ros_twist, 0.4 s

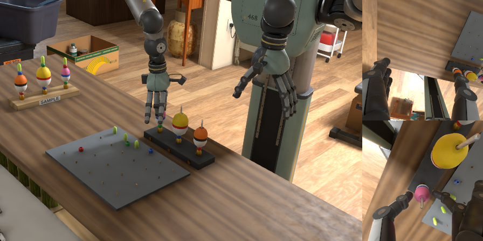R 367 -238 110, -5 13 -99, 92 38 0, 40, tips 0 -30 145, 23 101 130, 0 28 147, -23 98 133. L 527 189 346, 0 0 -100, 0 -100 0, 126, tips 0 76 145, 23 -74 147, 0 -74 147, -23 -74 147. Base. Camera 1560 603 844, -75 -47 -46, -57 82 8

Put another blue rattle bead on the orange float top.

right_twist: {linear: {x: 0.001, y: 0.000, z: 0.069}, angular: {x: 0.00, y: 0.00, z: 0.00}}
right_gripper: {position: 0.040}
right_thumb: {thumb_x: 0.000, thumb_y: 0.000, thumb_z: 0.000}
right_index: {index_x: 0.000, index_y: 0.001, index_z: -0.003}
right_middle: {middle_x: 0.000, middle_y: 0.000, middle_z: 0.000}
right_ring: {ring_x: 0.000, ring_y: 0.002, ring_z: -0.002}
left_twist: {linear: {x: 0.000, y: 0.000, z: 0.000}, angular: {x: 0.00, y: 0.00, z: 0.00}}
left_gripper: {position: 0.126}
left_thumb: {thumb_x: 0.000, thumb_y: 0.000, thumb_z: 0.000}
left_index: {index_x: 0.000, index_y: 0.000, index_z: 0.000}
left_middle: {middle_x: 0.000, middle_y: 0.000, middle_z: 0.000}
left_ring: {ring_x: 0.000, ring_y: 0.000, ring_z: 0.000}
cmd_vel: {linear: {x: 0.000, y: 0.000}, angular: {z: 0.000}}
